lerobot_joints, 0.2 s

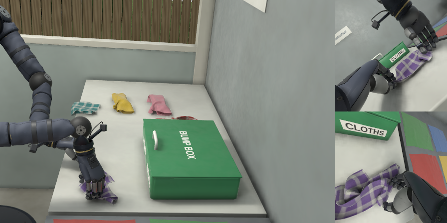R joints 36 39 -33 76 36 -84 51, 570 -357 27, -30 21 -93, 76 -54 -37, 52, tips 15 13 124, 21 80 125, 4 80 126, -13 81 121, -27 82 109. L joints 41 -13 -92 60 -35 -68 99, 539 -203 23, 59 -9 -80, -79 13 -60, 1, tips 15 -38 125, 21 -54 126, 4 -55 126, -13 -58 122, -27 -59 109. Torso joints 748. Base. Camera 773 -1542 832, 3 92 -39, 100 0 8
{"right_j1.pos": 35.7, "right_j2.pos": 38.7, "right_j3.pos": -33.0, "right_j4.pos": 76.3, "right_j5.pos": 36.3, "right_j6.pos": -83.6, "right_j7.pos": 50.9, "right_grip.pos": 54, "right_thumb_x.pos": 15.1, "right_thumb_y.pos": 13.4, "right_thumb_z.pos": 124.4, "right_index_x.pos": 20.9, "right_index_y.pos": 79.7, "right_index_z.pos": 125.4, "right_middle_x.pos": 4.2, "right_middle_y.pos": 80.5, "right_middle_z.pos": 125.5, "right_ring_x.pos": -12.6, "right_ring_y.pos": 80.8, "right_ring_z.pos": 121.4, "right_little_x.pos": -27.3, "right_little_y.pos": 82.4, "right_little_z.pos": 109.5, "left_j1.pos": 41.1, "left_j2.pos": -12.8, "left_j3.pos": -92.5, "left_j4.pos": 59.7, "left_j5.pos": -35.0, "left_j6.pos": -68.1, "left_j7.pos": 99.5, "left_grip.pos": 1, "left_thumb_x.pos": 15.1, "left_thumb_y.pos": -37.9, "left_thumb_z.pos": 124.9, "left_index_x.pos": 21.1, "left_index_y.pos": -53.6, "left_index_z.pos": 126.3, "left_middle_x.pos": 3.8, "left_middle_y.pos": -55.0, "left_middle_z.pos": 125.8, "left_ring_x.pos": -12.6, "left_ring_y.pos": -57.7, "left_ring_z.pos": 121.6, "left_little_x.pos": -27.4, "left_little_y.pos": -59.4, "left_little_z.pos": 109.3, "t1.pos": 747.6, "forward.pos": 0.0, "left.pos": 0.0, "turn_left.pos": 0.0}

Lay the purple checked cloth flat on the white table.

{"right_j1.pos": 35.7, "right_j2.pos": 38.6, "right_j3.pos": -33.1, "right_j4.pos": 76.0, "right_j5.pos": 36.4, "right_j6.pos": -83.6, "right_j7.pos": 50.8, "right_grip.pos": 55, "right_thumb_x.pos": 15.2, "right_thumb_y.pos": 13.7, "right_thumb_z.pos": 124.3, "right_index_x.pos": 21.0, "right_index_y.pos": 81.0, "right_index_z.pos": 125.6, "right_middle_x.pos": 4.2, "right_middle_y.pos": 80.8, "right_middle_z.pos": 125.6, "right_ring_x.pos": -12.6, "right_ring_y.pos": 81.3, "right_ring_z.pos": 121.4, "right_little_x.pos": -27.3, "right_little_y.pos": 82.6, "right_little_z.pos": 109.5, "left_j1.pos": 40.9, "left_j2.pos": -12.8, "left_j3.pos": -92.6, "left_j4.pos": 59.7, "left_j5.pos": -35.1, "left_j6.pos": -68.2, "left_j7.pos": 99.6, "left_grip.pos": 0, "left_thumb_x.pos": 15.1, "left_thumb_y.pos": -44.2, "left_thumb_z.pos": 124.4, "left_index_x.pos": 21.1, "left_index_y.pos": -47.1, "left_index_z.pos": 124.7, "left_middle_x.pos": 3.8, "left_middle_y.pos": -49.0, "left_middle_z.pos": 125.2, "left_ring_x.pos": -12.6, "left_ring_y.pos": -52.7, "left_ring_z.pos": 121.6, "left_little_x.pos": -27.4, "left_little_y.pos": -54.4, "left_little_z.pos": 109.3, "t1.pos": 747.5, "forward.pos": 0.0, "left.pos": 0.0, "turn_left.pos": 0.0}
